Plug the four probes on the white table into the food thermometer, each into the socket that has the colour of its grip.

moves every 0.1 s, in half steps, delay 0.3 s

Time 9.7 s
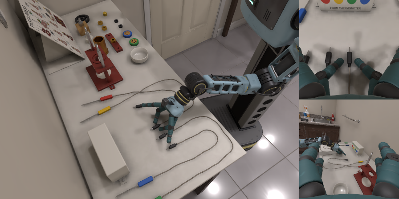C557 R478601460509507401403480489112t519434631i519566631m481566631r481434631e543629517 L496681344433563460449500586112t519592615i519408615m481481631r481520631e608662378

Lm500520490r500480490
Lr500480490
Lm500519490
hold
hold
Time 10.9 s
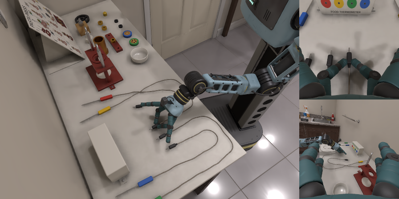C557 R478601460509507401403480489112t519434631i519566631m481566631r481434631e543629517 L495677343433563460449500586112t519592615i519408615m481489629r481512630e606662377

L423488416
L428498425e429462443
L442506442
L458508460
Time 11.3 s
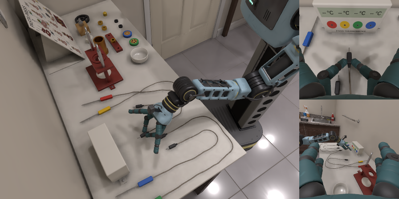C557 R478601460509507401403480490112t519434631i519566631m481566631r481434631e543629517 L483671329433563460449500586112t519592615i519408615m481489629r481512630e593658370

L477506478
L491502490
hold
hold
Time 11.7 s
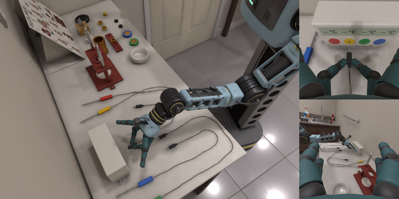C557 R478601460509507401403480490112t519434631i519566631m481566631r481434631e543629517 L473672320433563461450500586112t519592615i519408615m481489629r481512630e583653362

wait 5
L497498500
L492498497500502500500
L487498495
L488500492
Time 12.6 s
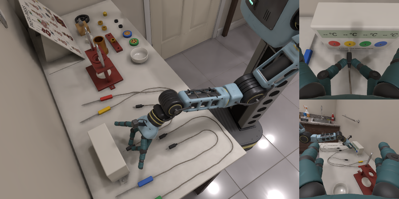C557 R478601460509507401403480489112t519434631i519566631m481566631r481434631e543629517 L472673319433563461450500586112t519592615i519408615m481489629r481512630e582652361

L488500492
L489500491
hold
hold
